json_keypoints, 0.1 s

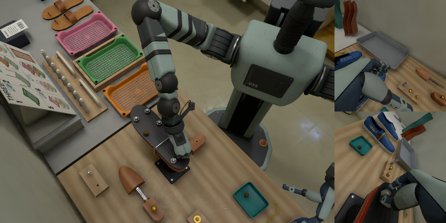R 452 -169 185, 1 -1 -100, 64 77 0, 4, tips 13 28 104, 13 53 105, 5 38 53, -8 35 48. L 529 156 355, 24 -75 -61, -78 -52 33, 81, tips 13 10 103, 18 -89 104, 3 -89 105, -11 -90 102. Base. Camera 775 -75 1093, -43 -21 -88, -43 90 0
{"right": {"points": [451.5, -168.6, 304.6, 444.6, -178.7, 184.6, 460.0, -160.3, 184.6], "thumb": [12.6, 28.4, 104.2], "index": [13.2, 52.5, 105.3], "middle": [5.3, 37.6, 52.9], "ring": [-8.1, 35.0, 47.6]}, "left": {"points": [499.6, 246.1, 428.9, 489.4, 129.4, 372.2, 568.3, 182.1, 338.7], "thumb": [12.6, 10.3, 103.3], "index": [17.8, -89.0, 104.3], "middle": [3.4, -89.5, 105.3], "ring": [-10.6, -90.1, 102.1]}, "base": [0.0, 0.0, 0.000]}

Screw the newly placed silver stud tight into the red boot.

{"right": {"points": [451.5, -169.2, 303.0, 442.7, -175.2, 183.1, 461.1, -167.4, 183.0], "thumb": [15.7, 42.8, 99.3], "index": [15.7, 38.2, 100.2], "middle": [5.3, 37.6, 52.8], "ring": [-8.1, 35.7, 46.8]}, "left": {"points": [500.1, 245.9, 428.7, 489.8, 129.2, 372.1, 568.7, 182.0, 338.6]}, "base": [0.1, 0.0, 0.000]}
